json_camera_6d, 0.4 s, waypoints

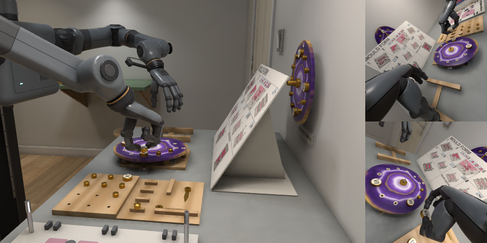R -94 71 744, -1 97 24, 86 -11 49, 8, tips 17 29 108, 25 61 109, 6 45 63, -13 42 57. L -72 -56 1081, -1 97 25, -68 -19 71, 82, tips 17 3 124, 28 -96 124, 6 -96 125, -17 -96 121. Base. Camera 313, 0 -97 -25
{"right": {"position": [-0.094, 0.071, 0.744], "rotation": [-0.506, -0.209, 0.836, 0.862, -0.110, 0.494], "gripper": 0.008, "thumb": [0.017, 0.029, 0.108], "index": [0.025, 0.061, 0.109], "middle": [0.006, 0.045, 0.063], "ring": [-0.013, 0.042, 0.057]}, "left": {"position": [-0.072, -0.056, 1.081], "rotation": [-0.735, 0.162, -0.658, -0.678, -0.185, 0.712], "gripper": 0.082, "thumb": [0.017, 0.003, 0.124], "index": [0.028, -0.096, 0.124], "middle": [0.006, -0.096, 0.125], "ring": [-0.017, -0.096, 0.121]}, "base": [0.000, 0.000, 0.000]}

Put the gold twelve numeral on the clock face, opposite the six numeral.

{"right": {"position": [-0.033, 0.051, 0.828], "rotation": [-0.479, -0.207, 0.853, 0.878, -0.115, 0.465], "gripper": 0.000, "thumb": [0.019, 0.042, 0.102], "index": [0.024, 0.047, 0.102], "middle": [0.006, 0.045, 0.063], "ring": [-0.013, 0.041, 0.058]}, "left": {"position": [-0.072, -0.056, 1.081], "rotation": [-0.735, 0.161, -0.658, -0.678, -0.185, 0.712], "gripper": 0.082, "thumb": [0.017, 0.002, 0.124], "index": [0.028, -0.096, 0.124], "middle": [0.006, -0.096, 0.125], "ring": [-0.017, -0.096, 0.121]}, "base": [0.000, 0.000, 0.000]}
